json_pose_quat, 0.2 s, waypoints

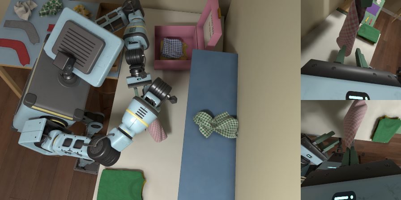R 467 -77 1153, -30 3 -95, 31 -94 -12, 2. L 445 -1 1067, 27 -72 -64, -94 -33 -2, 30. Base. Camera 578 -639 2399, -7 43 -90, 99 13 -1
{"right": {"position": [0.467, -0.077, 1.153], "rotation": [0.039, -0.975, -0.162, 0.148], "gripper": 0.002}, "left": {"position": [0.445, -0.001, 1.067], "rotation": [0.237, 0.738, -0.527, 0.349], "gripper": 0.030}, "base": [0.000, 0.000, 0.000]}

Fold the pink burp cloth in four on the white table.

{"right": {"position": [0.467, -0.078, 1.153], "rotation": [0.035, -0.977, -0.126, 0.166], "gripper": 0.000}, "left": {"position": [0.442, 0.008, 1.063], "rotation": [0.234, 0.739, -0.530, 0.344]}}
